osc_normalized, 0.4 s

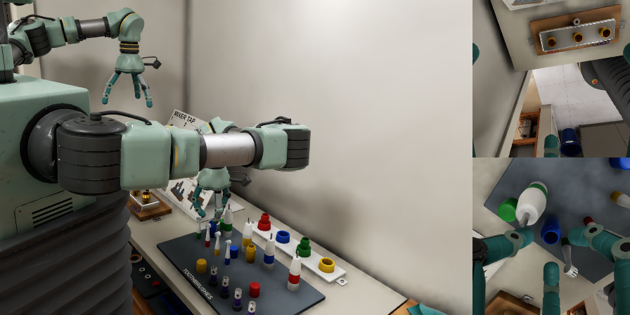R 494 -129 82, 0 0 -100, -99 17 0, 40, tips 0 -28 146, 24 14 146, -24 14 146. L 576 272 338, 0 0 -100, 0 -100 0, 142, tips 0 82 147, 71 -41 147, -71 -41 147. Base. Camera -285 -644 593, 81 47 -34, 52 -85 7

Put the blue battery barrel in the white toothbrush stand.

[-0.002, -0.001, -0.177, 0.000, 0.000, 0.000, 0.59, 0.000, 0.045, 0.000, -0.044, -0.019, 0.000, 0.039, -0.025, 0.002, 0.000, 0.000, 0.000, 0.000, 0.000, 0.000, -1.00, 0.000, 0.000, 0.000, 0.000, 0.000, 0.000, 0.000, 0.000, 0.000, 0.000, 0.000, 0.000]
